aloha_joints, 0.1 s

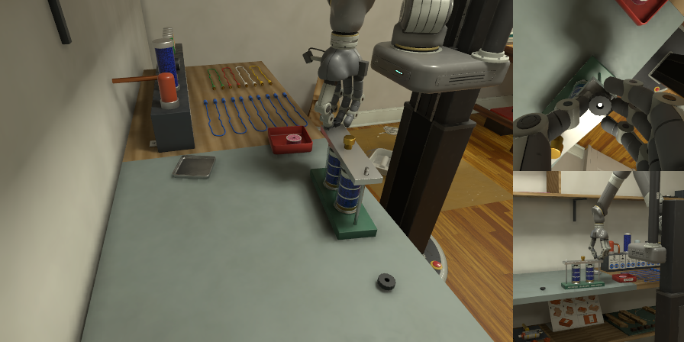R joints -63 19 -36 127 7 45 150, 414 208 191, 0 0 -100, -84 -54 0, 29, tips 0 -24 176, 30 15 175, 0 28 178, -30 15 175. Torso joints 871. Base. Camera 781 907 548, -19 -81 -56, -97 23 -1
[-1.103, 0.332, -0.635, 2.223, 0.117, 0.783, 2.609, 0.19, 0.000, -0.024, 0.176, 0.030, 0.015, 0.175, 0.000, 0.028, 0.178, -0.030, 0.015, 0.175, 0.871, 0.000, 0.000, 0.000]

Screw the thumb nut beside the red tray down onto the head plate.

[-1.019, 0.314, -0.536, 2.223, 0.062, 0.774, 2.257, 0.24, 0.000, -0.030, 0.176, 0.030, 0.022, 0.176, 0.000, 0.032, 0.178, -0.030, 0.022, 0.176, 0.871, 0.000, 0.000, 0.000]
